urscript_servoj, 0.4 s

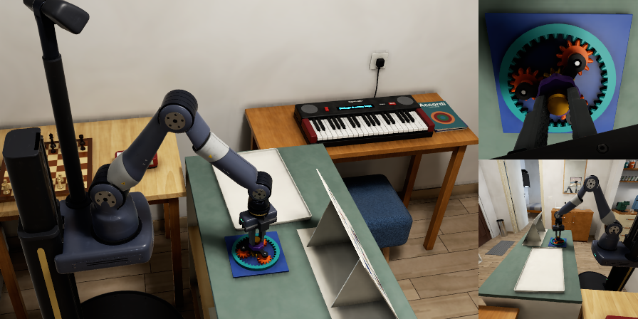R joints 17 42 89 0 49 57, 497 -134 72, 0 0 -100, 96 26 0, 23. Torso joints 509. Base. Camera 140 -1382 1378, 18 77 -61, 98 -21 3
servoj([0.3003, 0.7278, 1.5491, 0.0064, 0.8639, 0.9982])
rq_move(201)
set_torso([0.509])
set_base([0.000, 0.000, 0.0000])

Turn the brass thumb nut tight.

servoj([0.3039, 0.7289, 1.5457, 0.0127, 0.8695, 1.8414])
rq_move(255)
set_base([0.000, 0.000, 0.0004])
